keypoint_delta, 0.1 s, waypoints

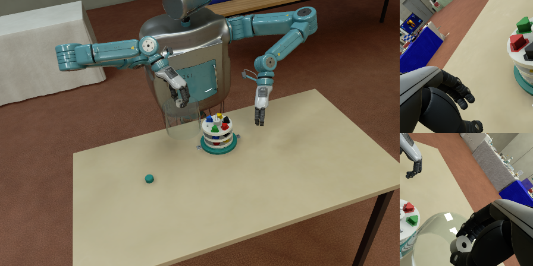R -142 673 997, -1 100 0, 70 1 -71, 21, tips 15 26 124, 24 62 125, 6 62 125. L 158 830 1055, 0 100 0, 17 0 99, 29, tips 15 -24 124, 24 -69 125, 7 -69 125. Base. Camera 941, -7 64 77, 99 10 0

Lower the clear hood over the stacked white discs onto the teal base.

R569479536509501488494500513t502525492i498488496m500488495 L500500500501500505500500496t500500500i500500500m500500500 B500500500
